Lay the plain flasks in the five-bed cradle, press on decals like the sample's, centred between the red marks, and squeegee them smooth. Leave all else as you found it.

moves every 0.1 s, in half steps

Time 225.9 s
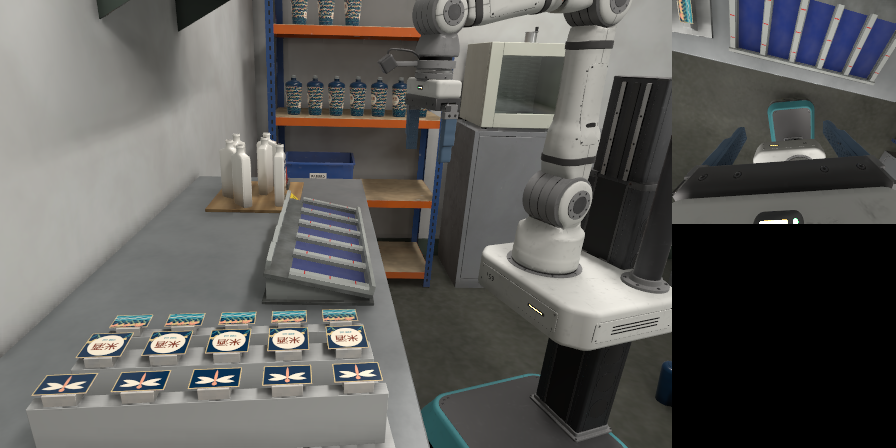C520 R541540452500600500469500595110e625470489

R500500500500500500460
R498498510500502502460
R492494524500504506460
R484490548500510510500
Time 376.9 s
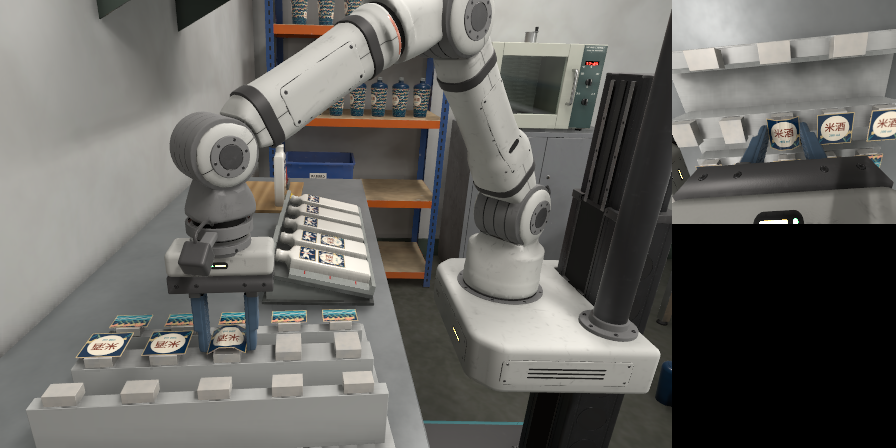C520 R468579362500600500400500491043e536486413

R502500499500500500503
R502498499
R500498500
hold
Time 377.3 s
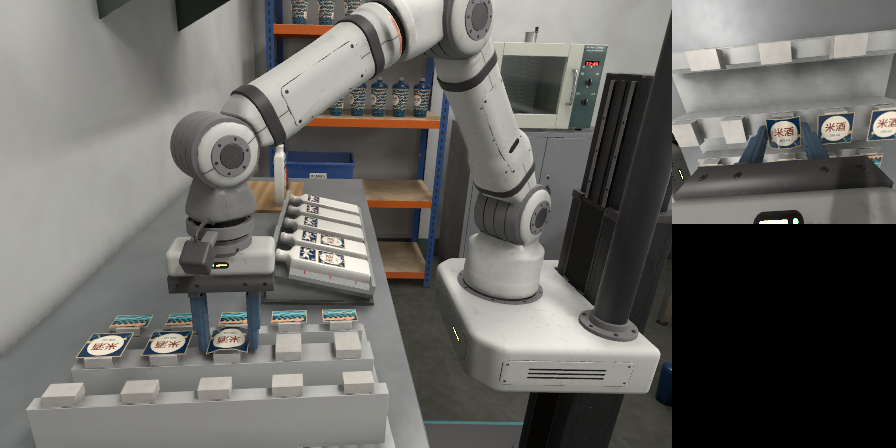C520 R468579362500600500400500491046e536486413

hold
hold
R501490502500502500500
R502482506498504501500
R507472523498510501500
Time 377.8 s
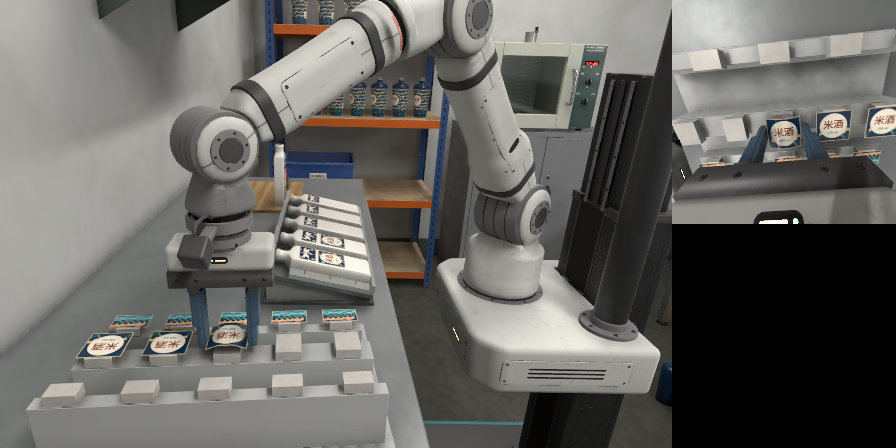C520 R468577362499600500400499492046e537485414

R514468544499520503500
R522468569497534503500
R529472591495544504500
R532474605495550504500
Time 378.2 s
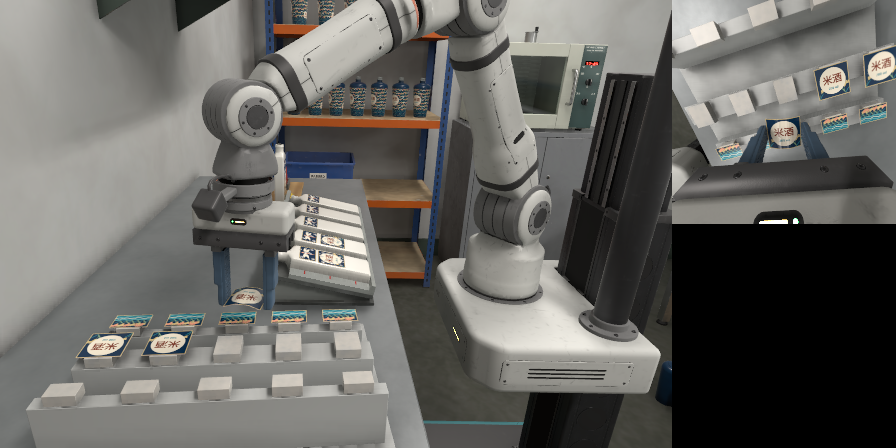C520 R472572373497600498401498511046e546477425

R533476609495552504500
R534478611496552506500
R534480611496552506500
R533484609495552504500
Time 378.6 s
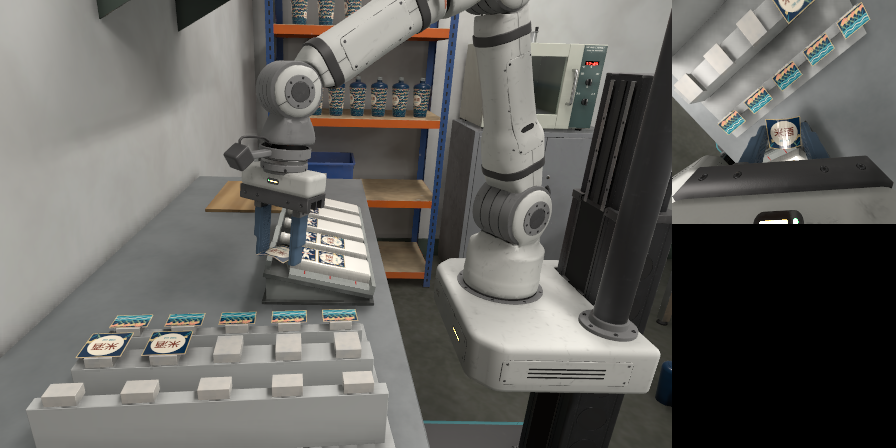C520 R480567400491599495415495552046e560469439

R531492608497552503500
R531504608497550503500
R532512605497550503500
R531518603495550504500
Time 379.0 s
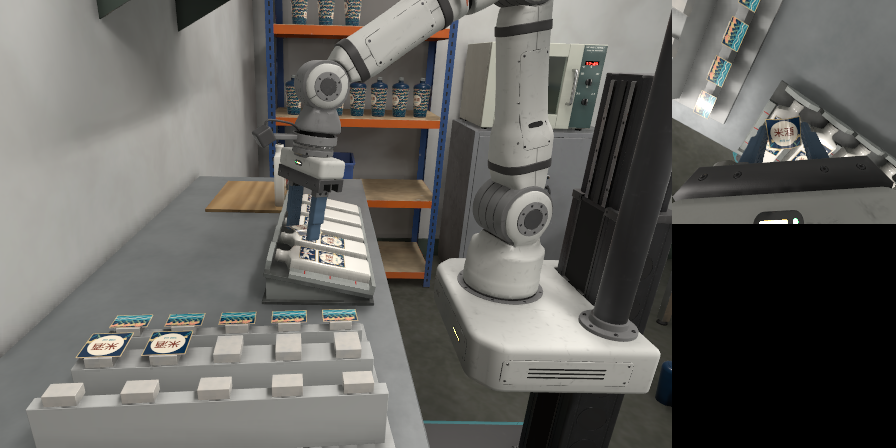C520 R488567423487599495441496580046e573466448

R529520604496548506500
R529520604497548505500
R531520601497548503500
R529520598497546503500
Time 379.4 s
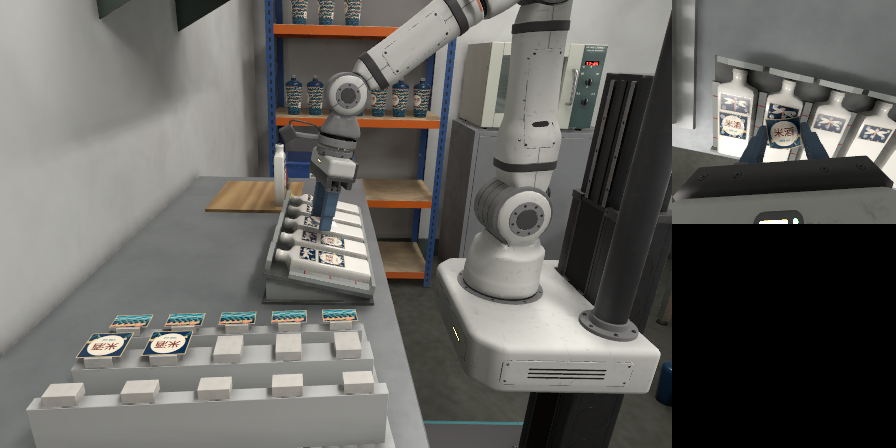C520 R494572445482598497473498596046e583465451

R525518591497542503500
R520514569499532503500
R512510544501522502500
R505504522
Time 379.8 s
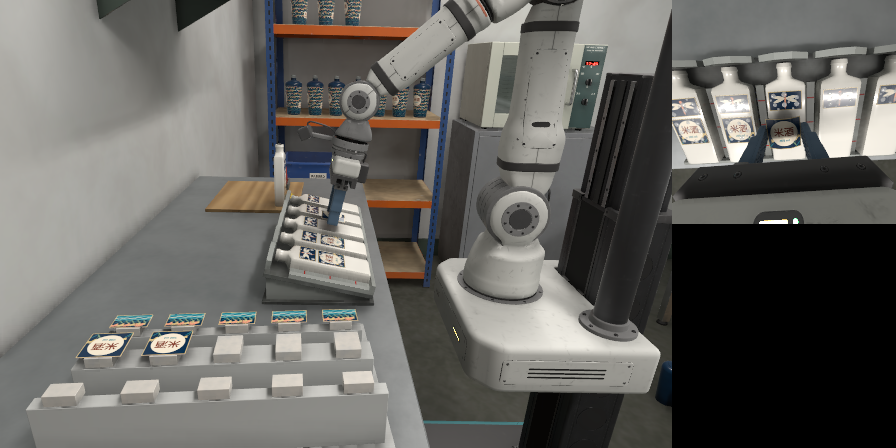C520 R499575460479598499498500600046e587465451

R500502506500502500500
hold
hold
hold
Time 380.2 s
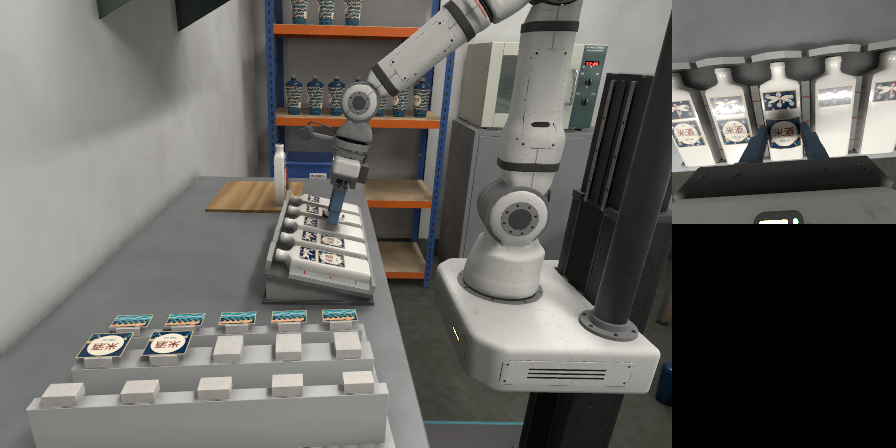C520 R499575460479598500499500600046e587465451

R500504500
R500508500
R497512499
R497514499
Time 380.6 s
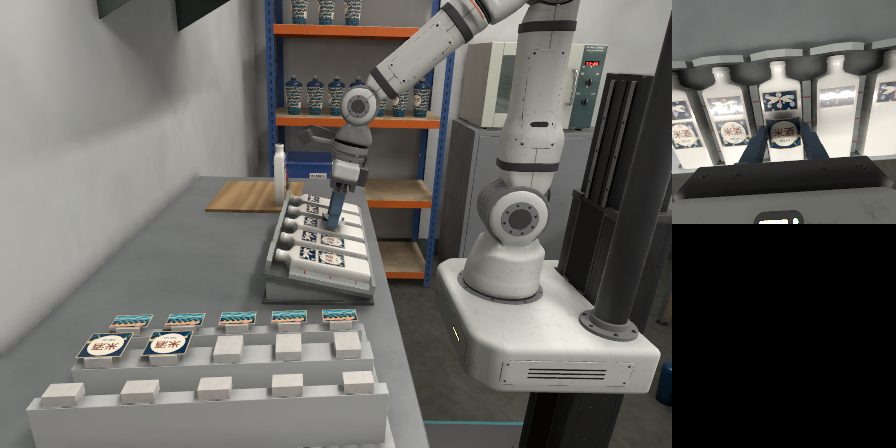C520 R499577460479598500499500600046e585465451

R497512499
R498506501502498499511
hold
R500500500500500500500
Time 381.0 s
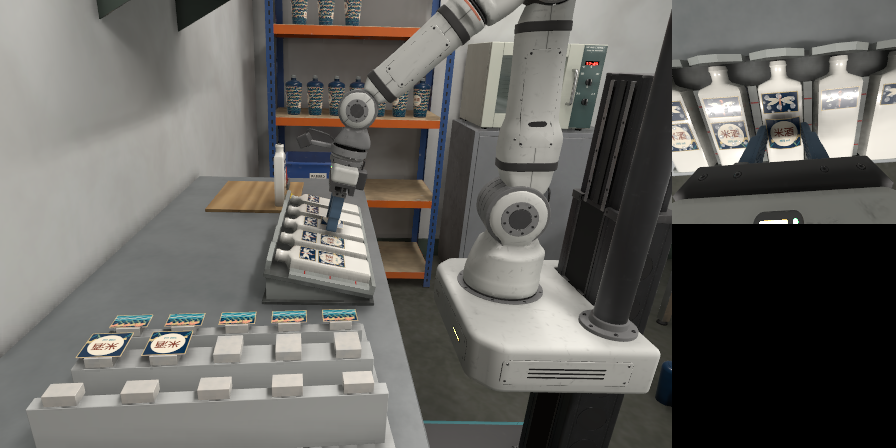C520 R499578460479598500498499600050e584465452

hold
R500500500
hold
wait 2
R502492499
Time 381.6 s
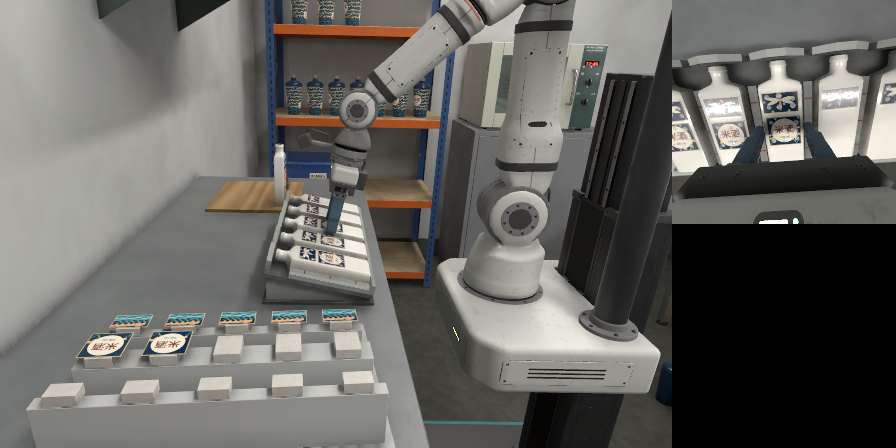C520 R499578460479598500498500600057e584465452

R503482495500498500500
R499474477500494500500
R492472456501488497500
R484474430503478497500
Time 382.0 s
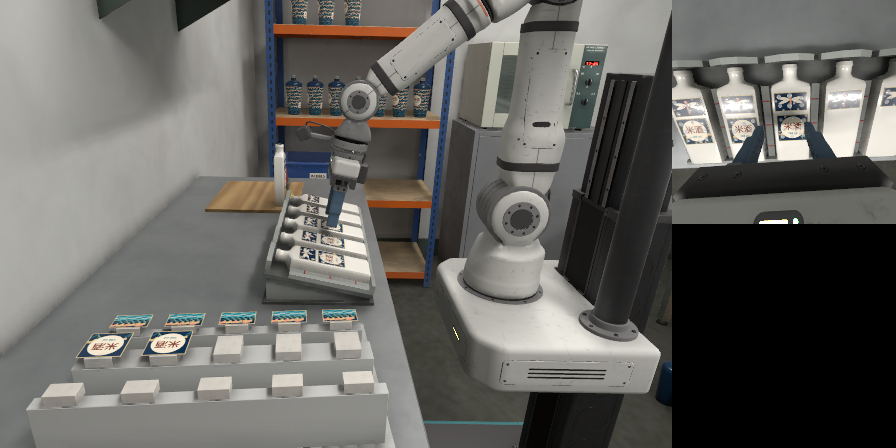C520 R498574456480598500494499600057e587465451

R476478407503470497500
R472484393503466497500
R470486388503466497500
R469488386501464497500
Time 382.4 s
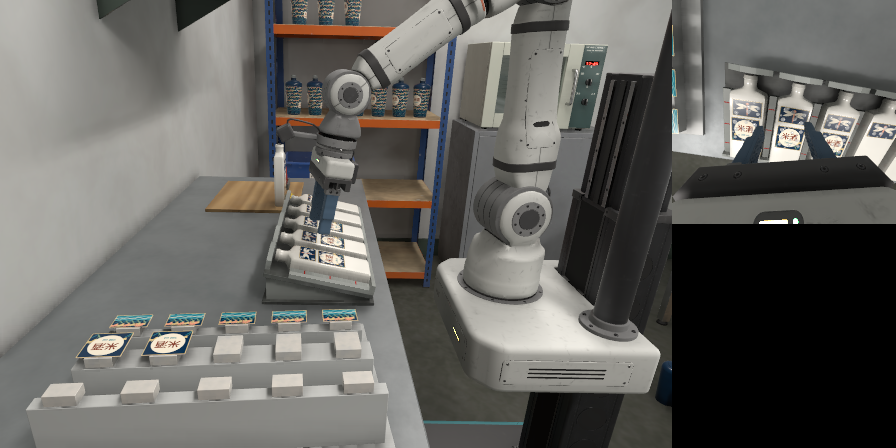C520 R492570434482598499471496596057e581465451

R468488386501464496500
R463492392503460495500
R456496396503456497500
R450502403503452497500
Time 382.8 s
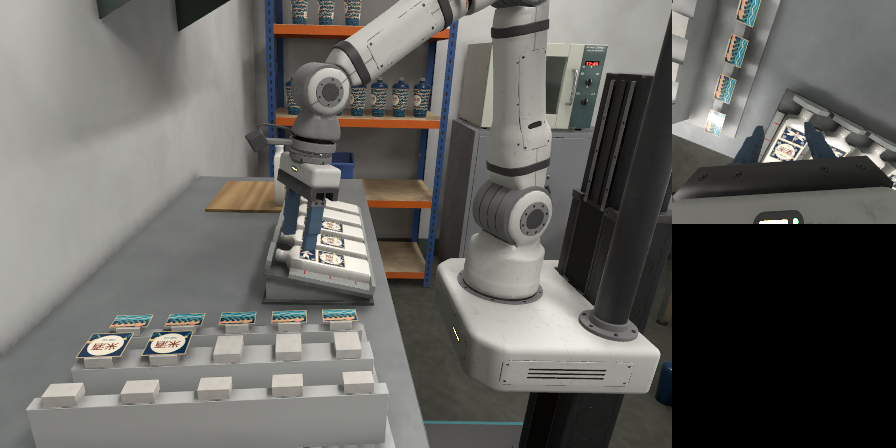C520 R484567411486599497444495583057e568467444

R445506408504448494500
R444508411504446494500
R444508411504446494500
R445508413503446495500
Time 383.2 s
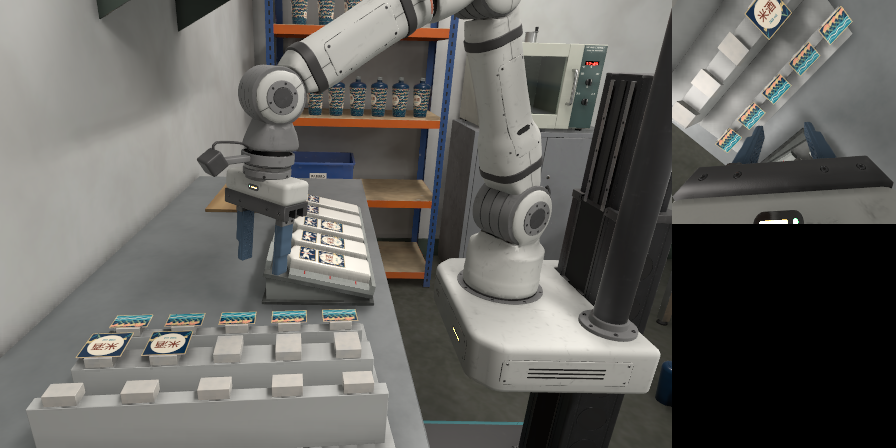C520 R472569392492600497416495554057e551473433

R442508412503446497500
R445508413505448496500
R446506412505448496500
R446506419505450496500
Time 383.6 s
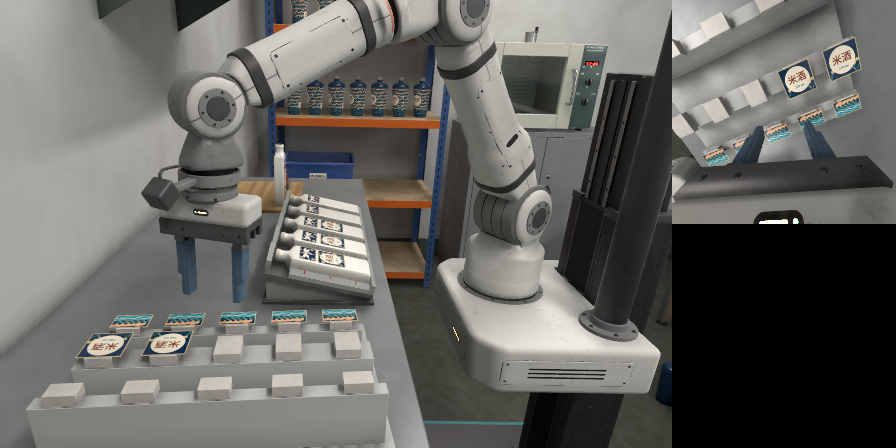C520 R460570373497600498402497517057e536483420

R451506427503454497500
R465506444501466497500
R478504463501478497500
R488500483500490500500
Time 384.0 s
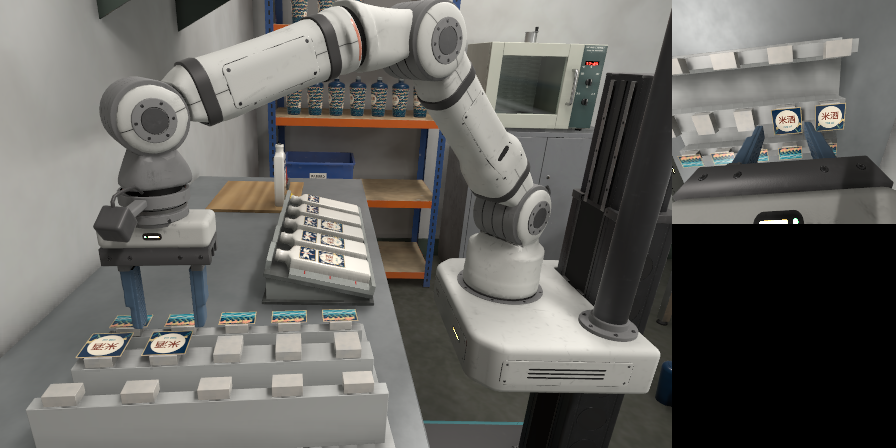C520 R452571360500600500400500491057e527494411

hold
hold
R501498502500500500500
hold
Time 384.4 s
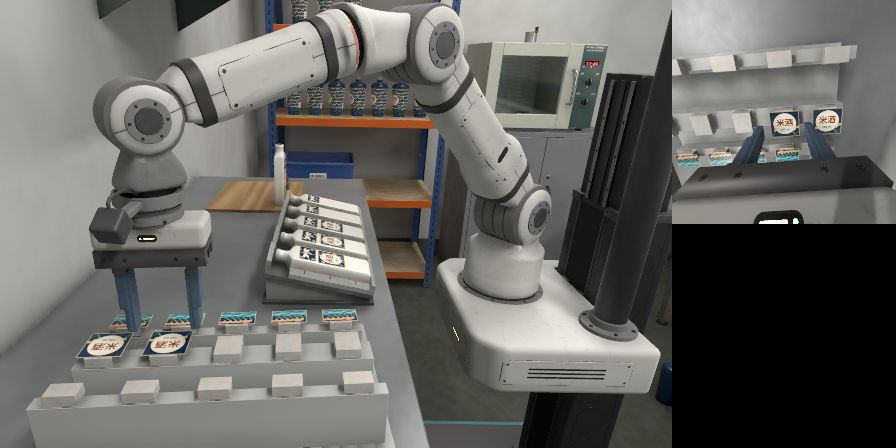C520 R451571360500600500401500489057e526495411

hold
R500506500500502500496
R499514503
R499522503500502500500
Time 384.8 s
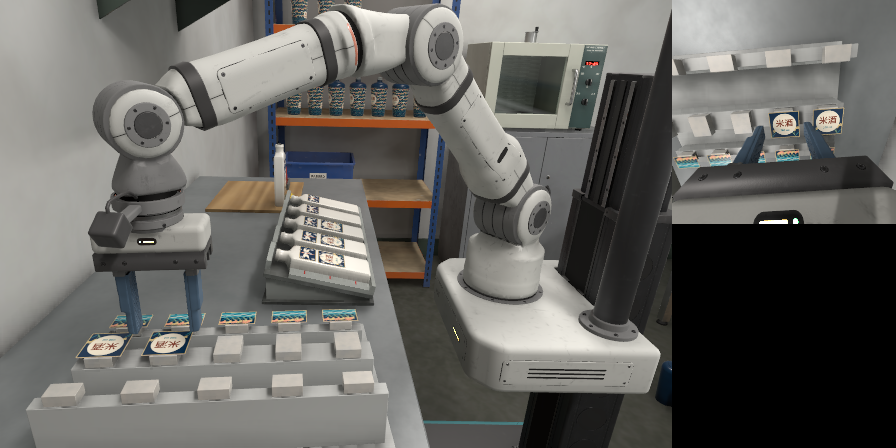C520 R451573360500600500400500490053e526495410

R499524503
R501524502500502500500
R501520502
R500514500
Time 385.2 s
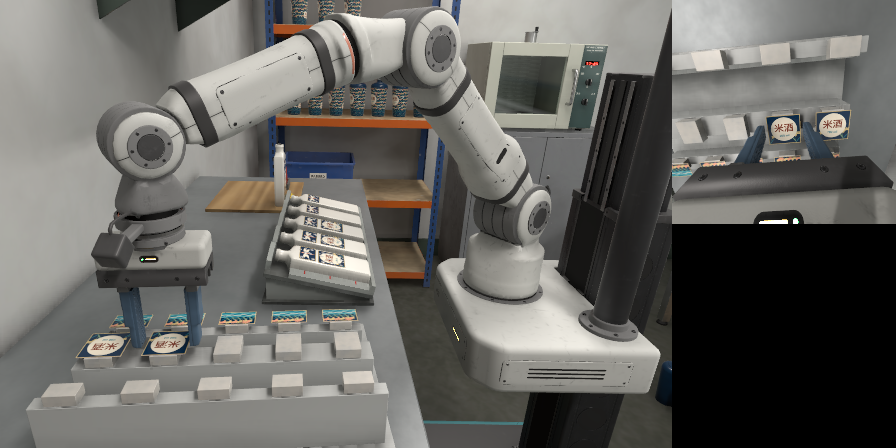C520 R451578360500600500400500491053e525496410

R500508500500500500490
R500504500
R500502500
R500502500
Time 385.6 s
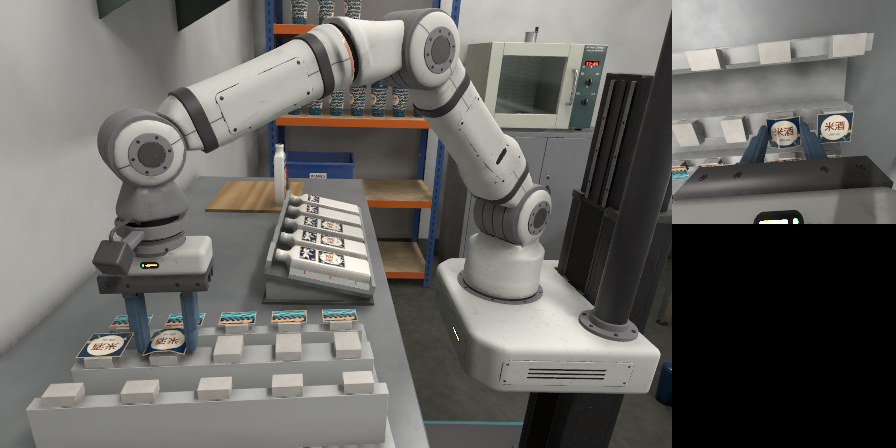C520 R451579360500600500400500491043e525496410

R500502500500500500503
hold
hold
hold
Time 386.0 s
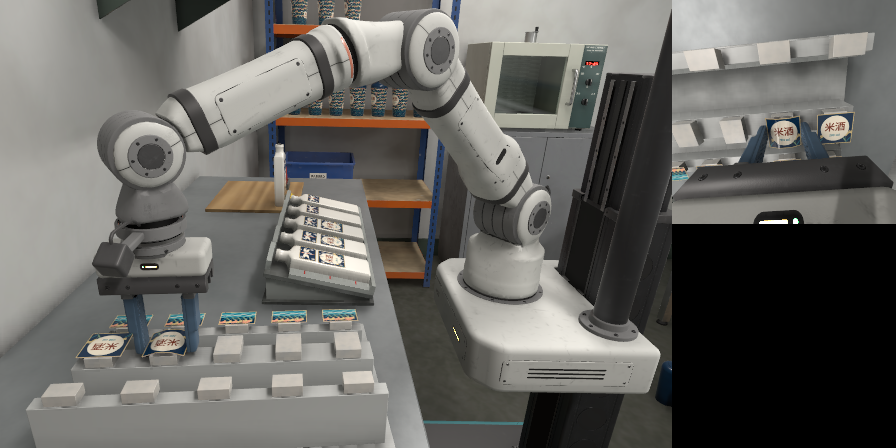C520 R451579360500600500400500491046e525497410

hold
hold
R503492501
R504482505500502500500
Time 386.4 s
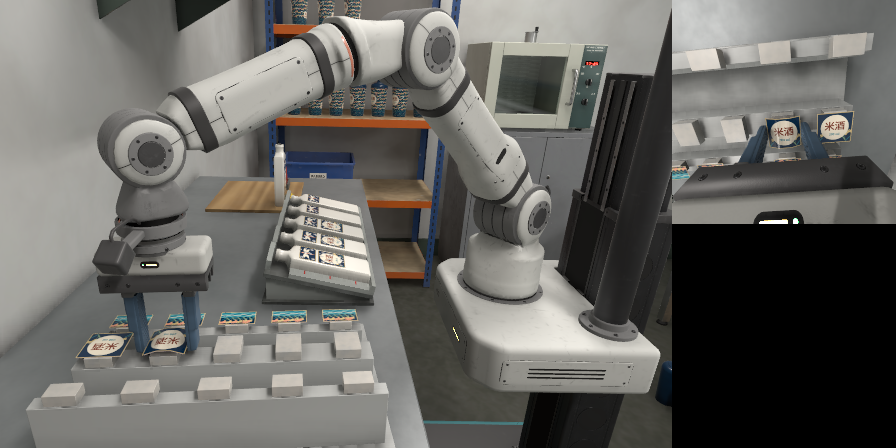C520 R451578361500600500400500491046e525496410

R508468518498510501500
R514460537497520503500
R525456565497532503500
R534458586497542503500
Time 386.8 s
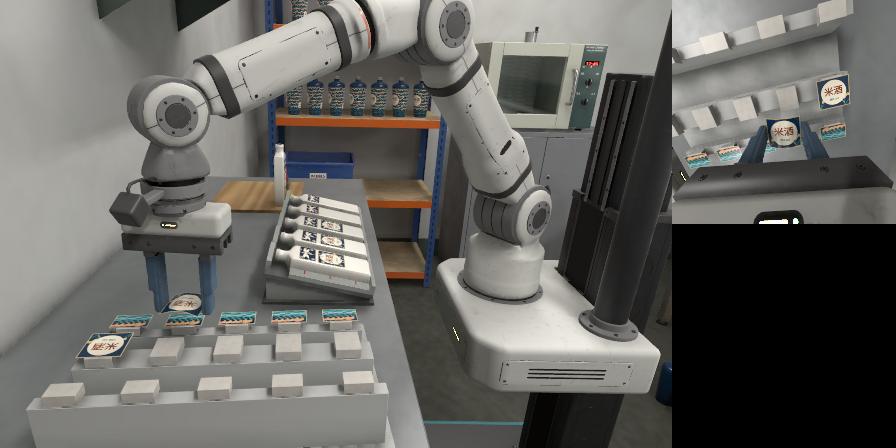C520 R455570371498600498401498510046e531488417

R538468597495546504500
R541478602495544504500
R543488608497540503500
R543494608497538503500
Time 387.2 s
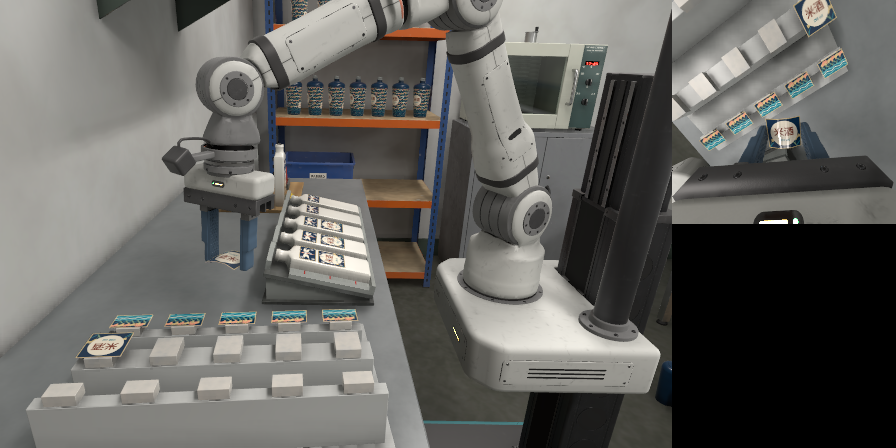C520 R463566390494600496407496538046e544476431

R543498608497536503500
R543498608497536503500
R542498610499536503500
R542498610499536503500
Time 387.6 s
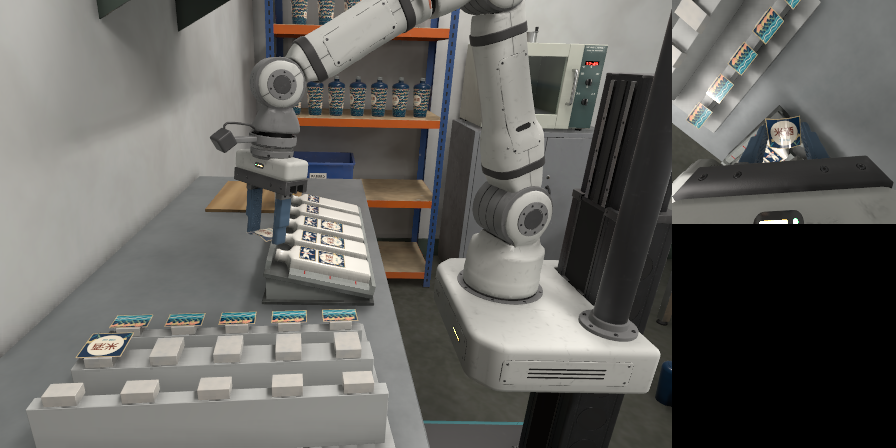C520 R474566417490599495423495564046e558469442

R543500608497536503500
R543500608497536503500
R542498610497536503500
R542498610497538503500
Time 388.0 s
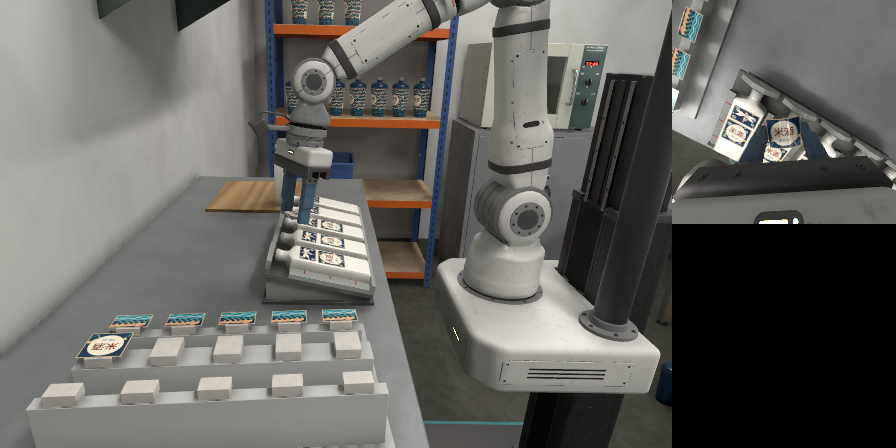C520 R483566440486599495444496583046e572466450

R542500610499538503500
R543504608499538503500
R540512605497540503500
R539520601497542503500
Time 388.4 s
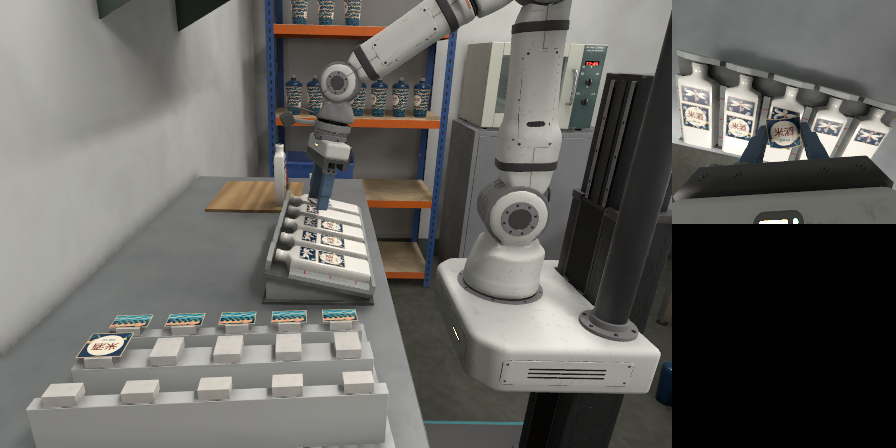C520 R493568463482598497470498596046e582465452

R535528594497542503500
R531534583497540503500
R522528562499530503500
R513518540500520500500
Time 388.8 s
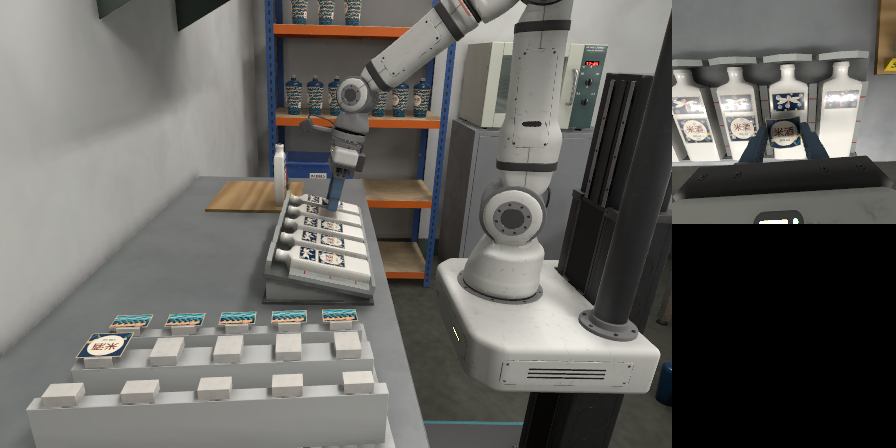C520 R499574477479598499494500600046e583465452

R504510520500510500500
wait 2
R500498500
hold
R500500500
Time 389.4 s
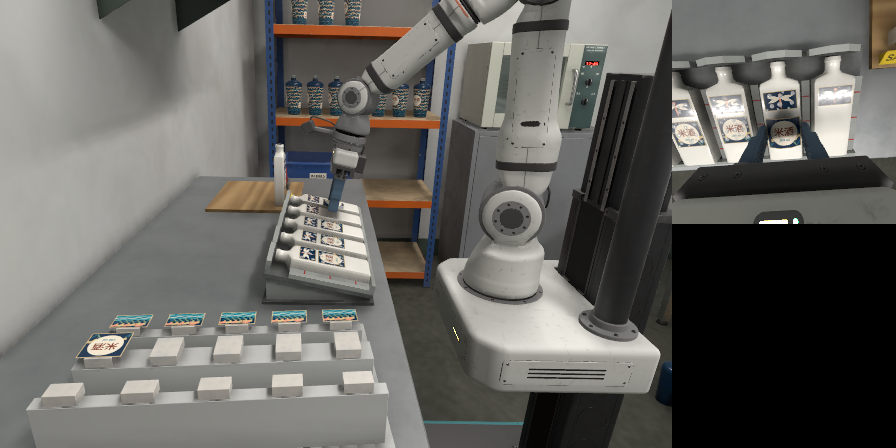C520 R499575480479598500499500600046e582465452

R497506499
R497510499
R497512499
R497512499
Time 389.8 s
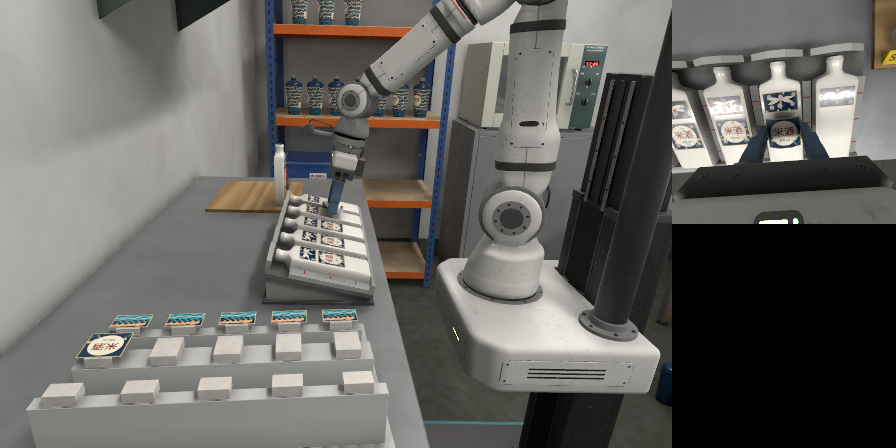C520 R499577480479598500498500600046e581465453

R497510499
R498508501500500500511
hold
hold
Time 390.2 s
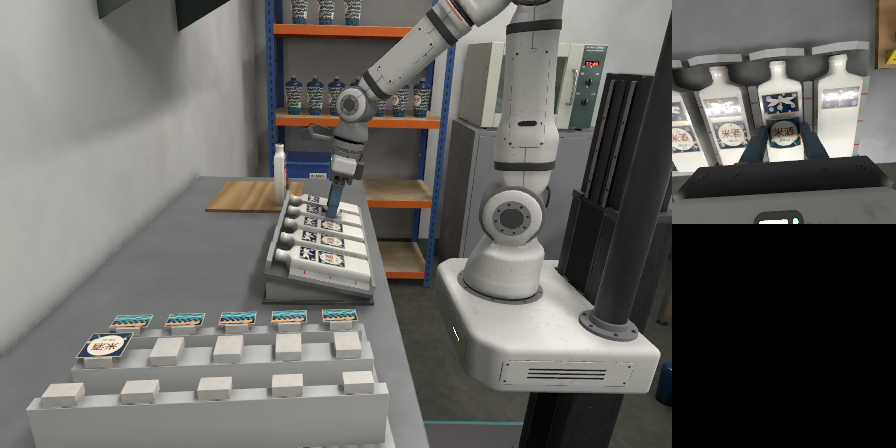C520 R498578480479598500498500600047e579465454

hold
hold
hold
hold
hold
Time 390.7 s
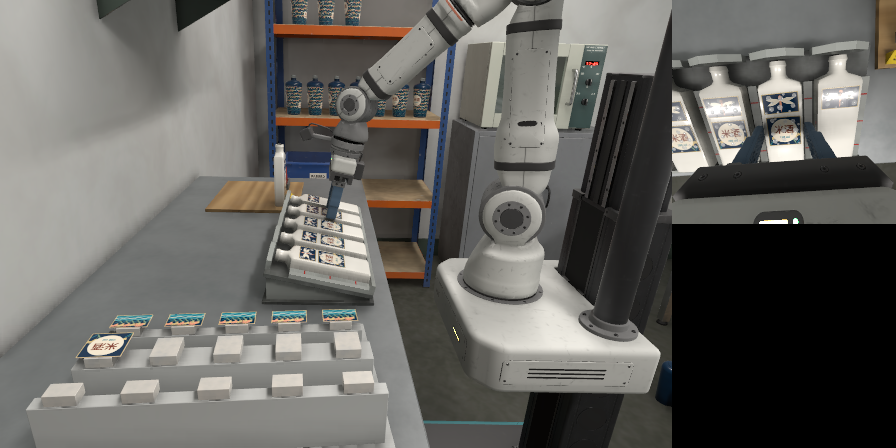C520 R498578480479598500498500600057e579465453

R501490497
R502478493500498500500
R493464479502488499500
R482456457501478497500
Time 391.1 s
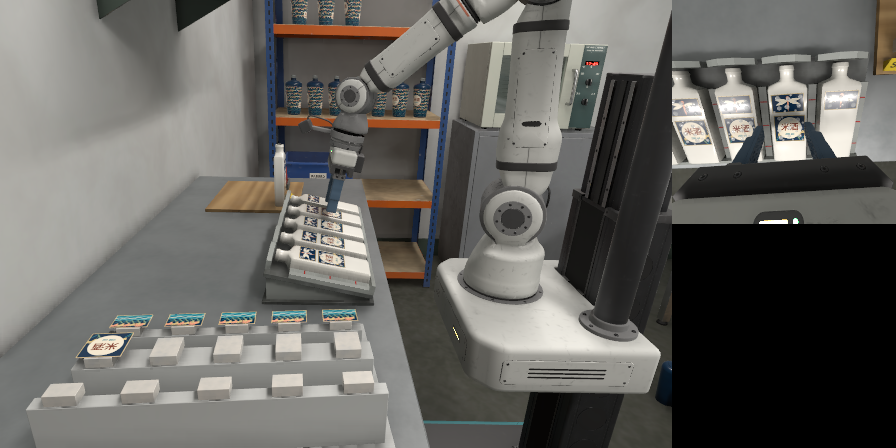C520 R498573476479598499493499600057e582465452

R468452433503466497500
R455454414505458496500
R447464400504456494500
R443478394503456495500
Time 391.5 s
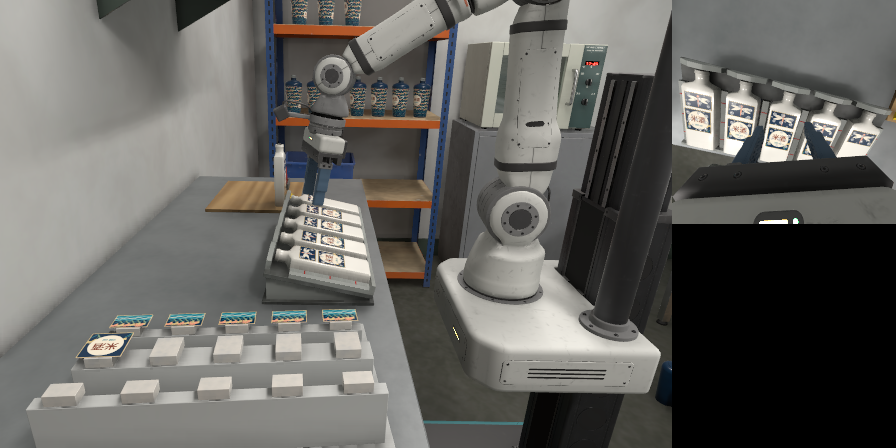C520 R488564458484599497463496593057e581465452

R442490391503460497500
R441498389503462497500
R441502389503462497500
R441502389501462497500
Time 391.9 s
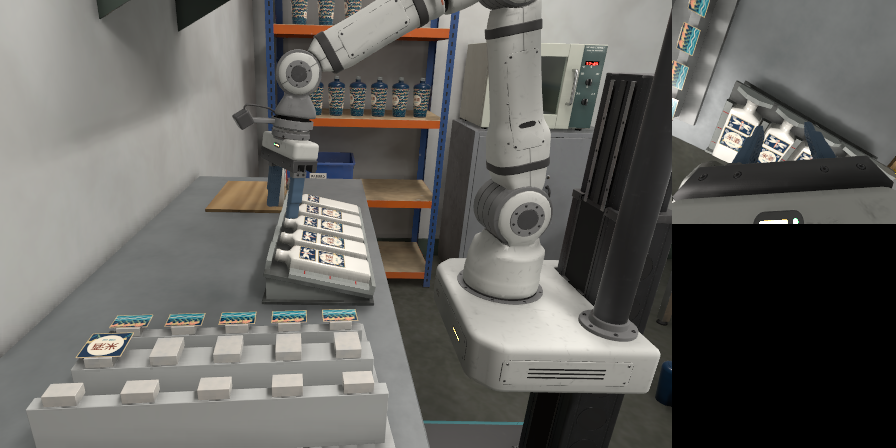C520 R475563434487599496438495579057e568467449

R441502389501464497500
R441502389503464497500
R441504389503462497500
R441502389501462497500
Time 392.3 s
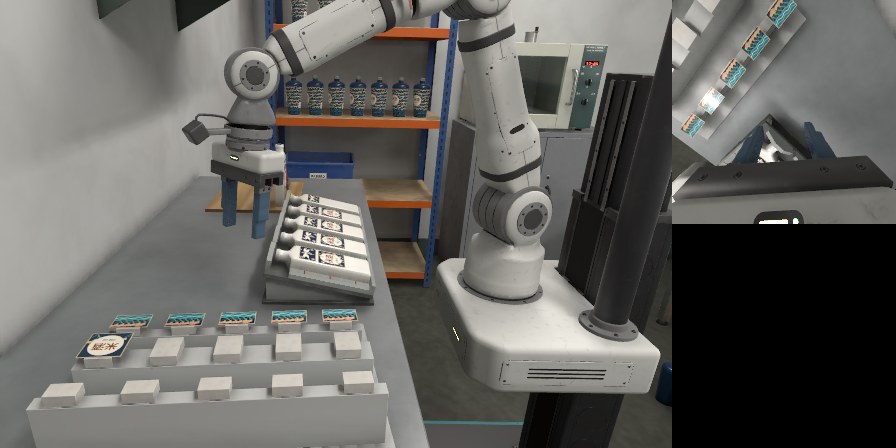C520 R464563413491599496421495561057e552471441

R442502391501464497500
R440502391503464497500
R440504391503464497500
R442506391503462497500
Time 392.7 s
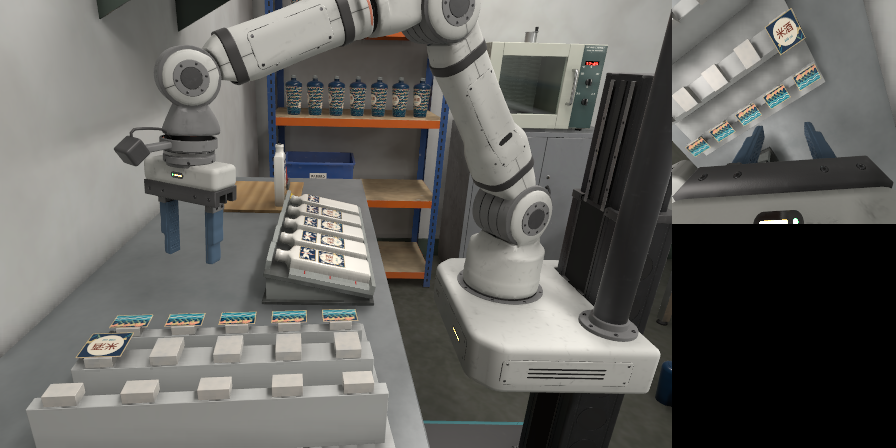C520 R449564387495600497406496534057e535481428

R445512394503460497500
R447518400503458497500
R449526407503458497500
R456530415503458497500
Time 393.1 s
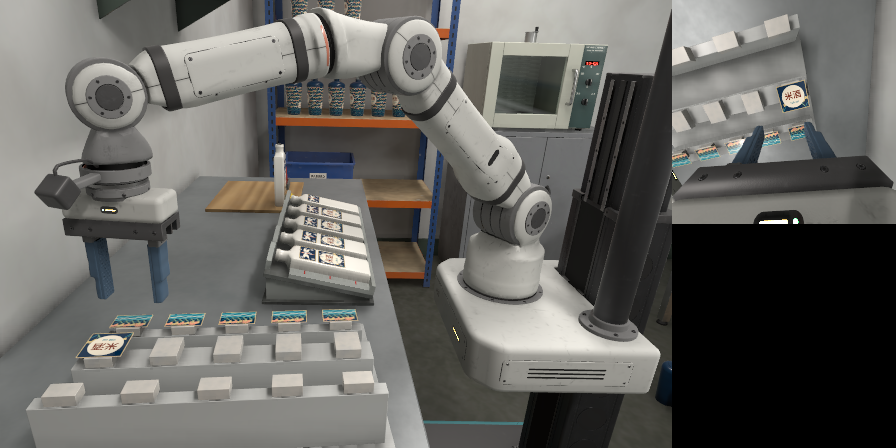C520 R438568366499600500400499503057e520498414

R467526437501468497500
R478518459499478498500
R488506481
hold
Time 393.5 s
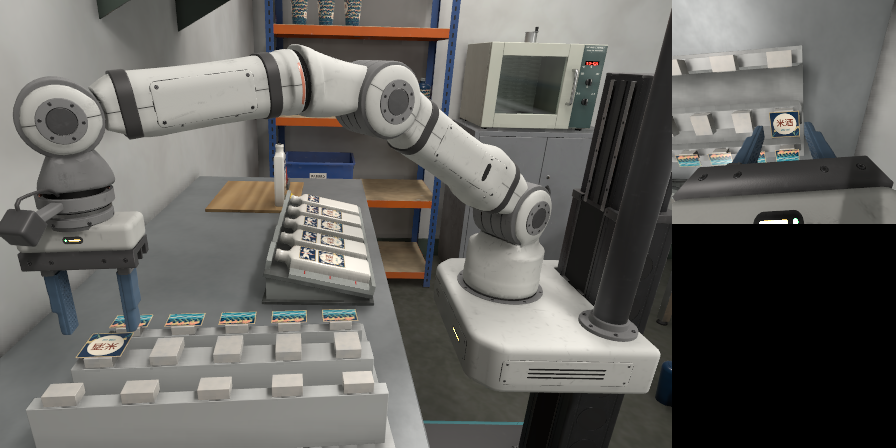C520 R434571358500600500401500489057e513512406

hold
hold
R501506502500500500495
R501512502
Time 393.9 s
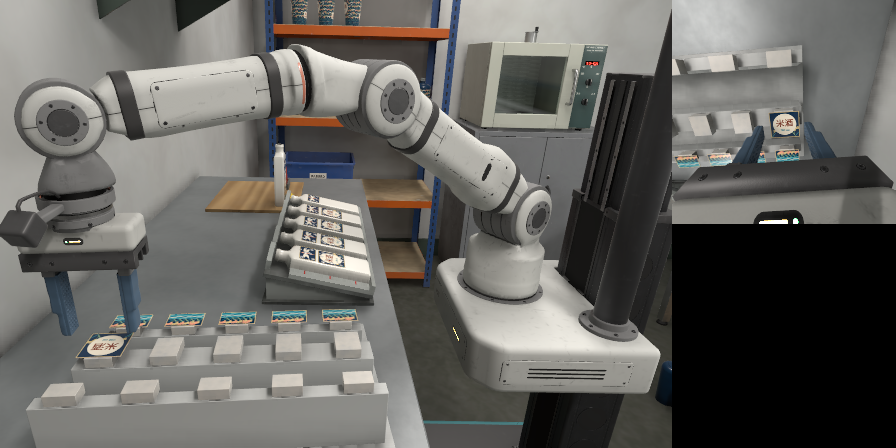C520 R434572359500600500401500490057e513512406

R499518503501502502500
R499524504
R501522502
R501518502
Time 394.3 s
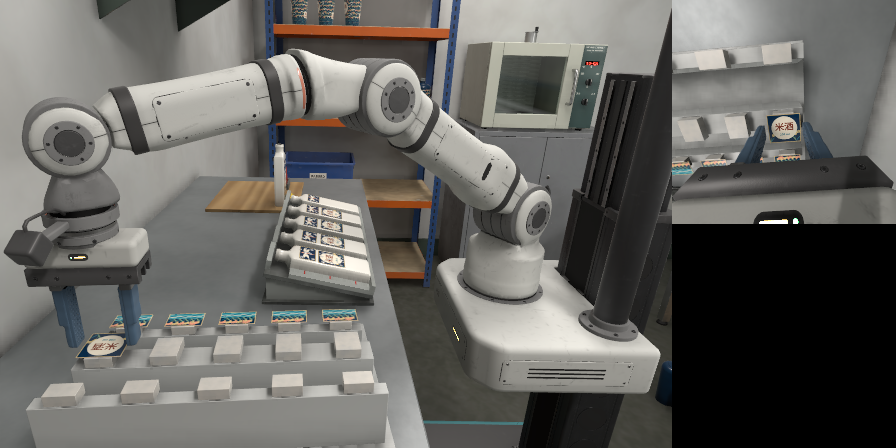C520 R434577359499600500400499490052e513512407

R500512500
R500508500500502500491
R500506500
hold
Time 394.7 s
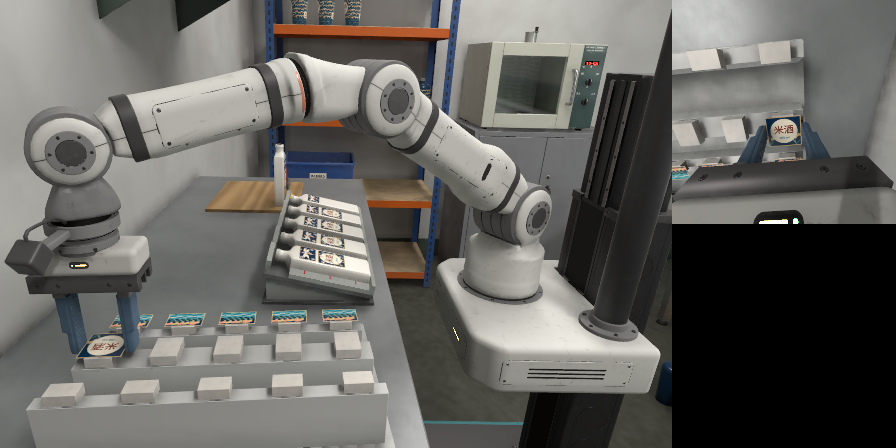C520 R433578359499600500400499491047e513512406

R500502500
R500502500500500500503
hold
hold
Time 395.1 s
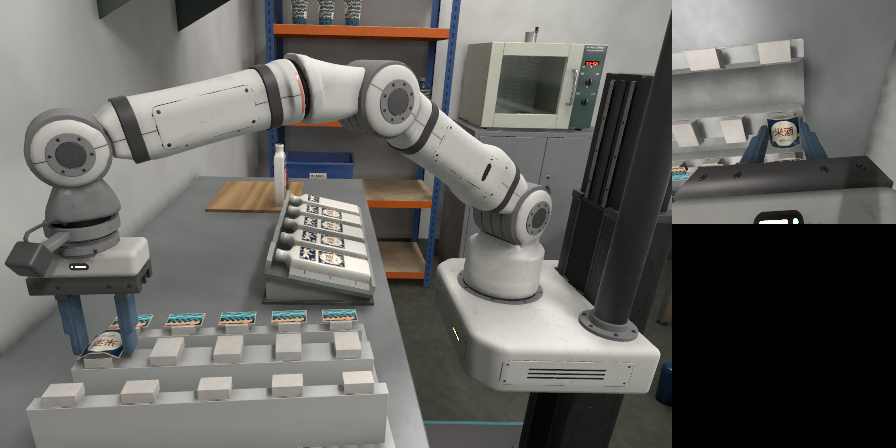C520 R433579359499600500400500491046e513512406

hold
hold
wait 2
R503492501
R504482505
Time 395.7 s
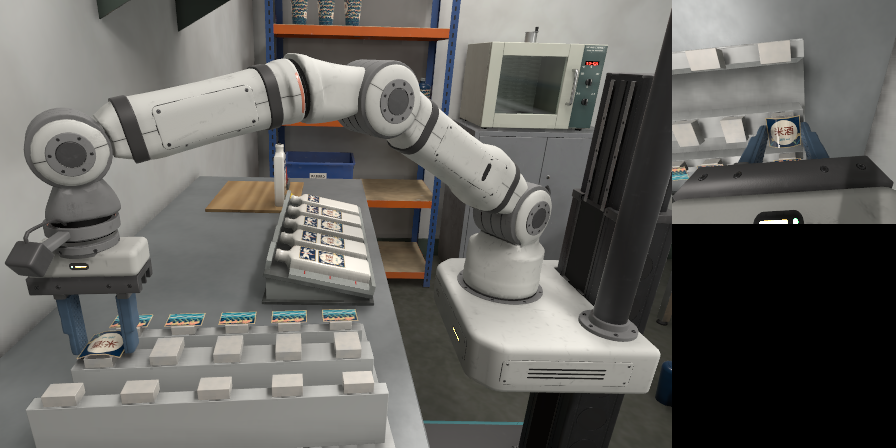C520 R433578359500600500400500491046e513512407

R509468520500508500500
R517460539498518501500
R529458564497528503500
R540462584497536503500
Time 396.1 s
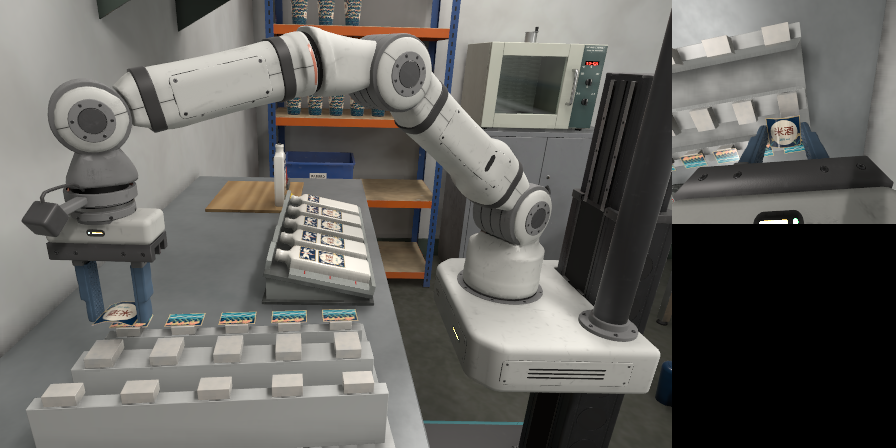C520 R436572365499600499400499500046e518501413

R546468597497540503500
R546476603497540503500
R548486604497536503500
R549494606497532503500
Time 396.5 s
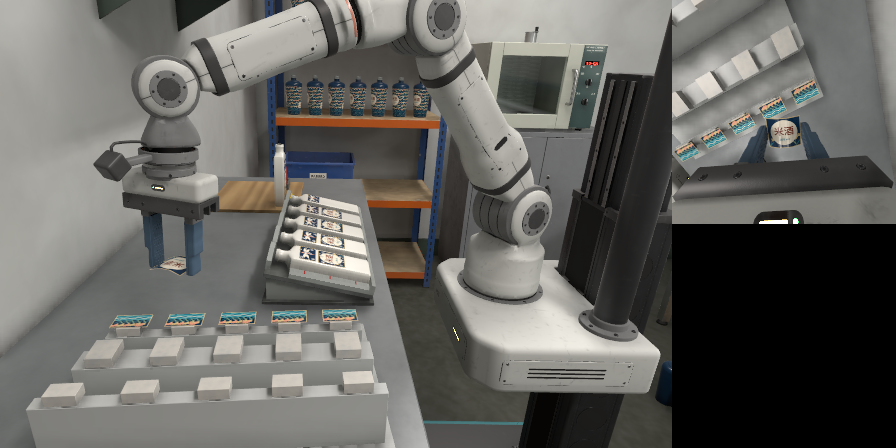C520 R447566389495600497405496532046e532484427

R549498606497530503500
R550498608499530503500
R550498608498530501500
R549498606498530501500
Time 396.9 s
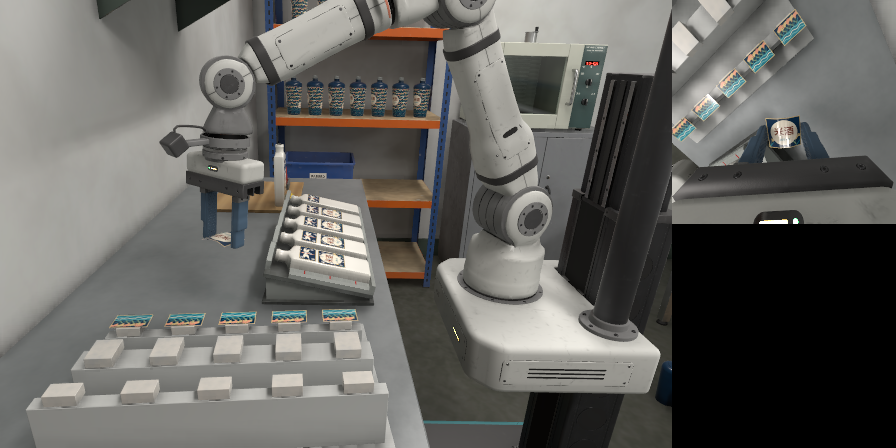C520 R458566412492600496415495553046e545474439

R549498606497532503500
R549498606497532503500
R550498608498530501500
R547498607498530501500
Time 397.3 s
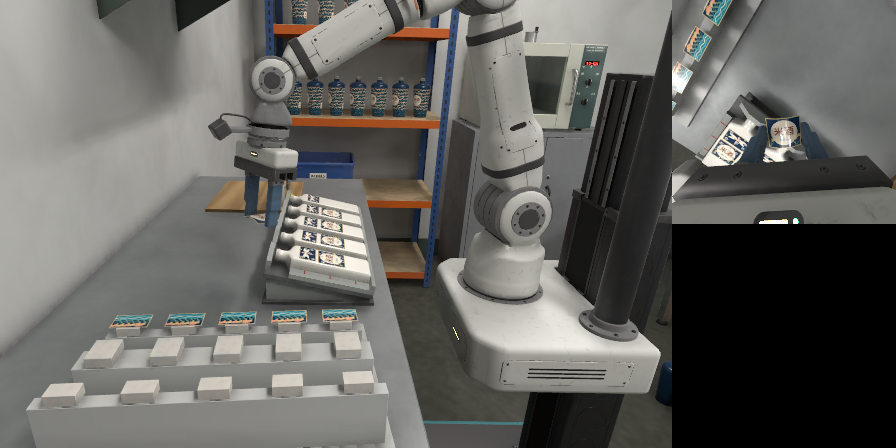C520 R469566435489599495430496571046e559469448

R547498607499530503500
R550498608499530503500
R550500608499530503500
R547500607499530503500
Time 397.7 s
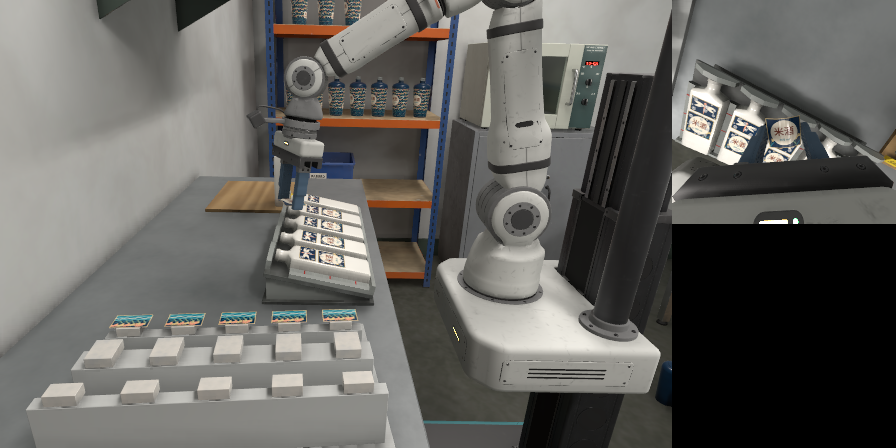C520 R480566458486599496448496585046e570466453

R547502607497532503500
R547506607496532501500
R546516603498534501500
R542524598499536503500
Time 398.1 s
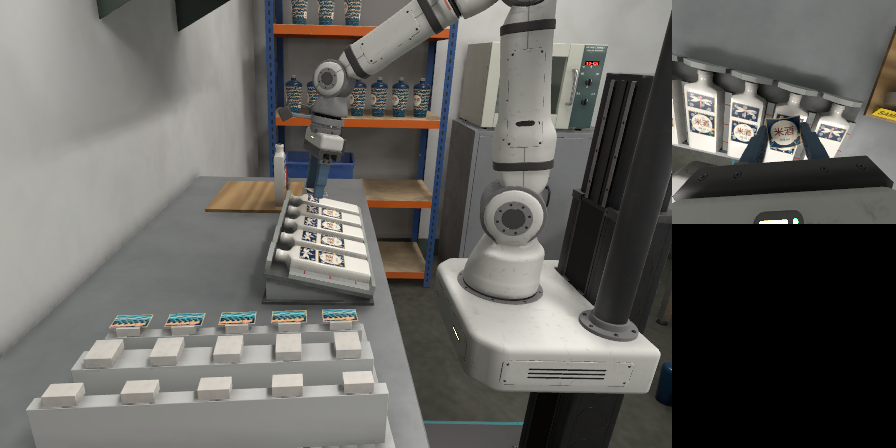C520 R491568480483598497470498595046e577465454

R540530590497538503500
R535532583497534503500
R525526563498526501500
R517518541500518500500
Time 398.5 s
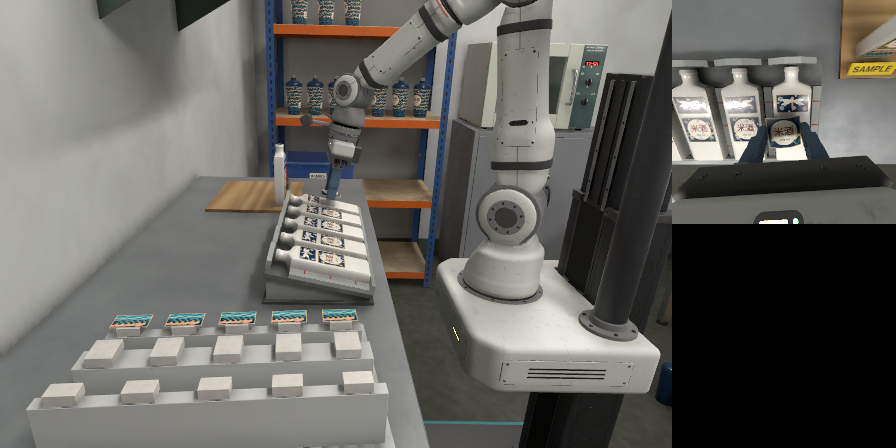C520 R498573496480598498492500600046e576466457

R506508519
R502502506
hold
hold
